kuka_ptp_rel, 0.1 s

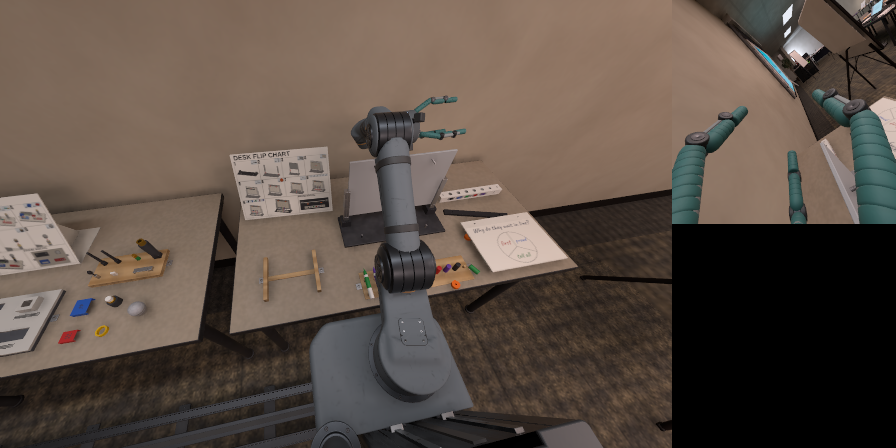R joints 10 -7 49 80 -128 107 -85, 661 -349 470, 1 -100 4, -100 -1 0, 110. Torso joints 817. Base. Camera 14 155 863, 60 -11 -79, -17 -98 0

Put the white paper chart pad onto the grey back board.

PTP_REL {A1 -0.10, A2 0.06, A3 0.34, A4 -0.52, A5 -0.01, A6 0.04, A7 -0.27}
SET_base({forward 1.2, left -29.4, turn_left 0.00})
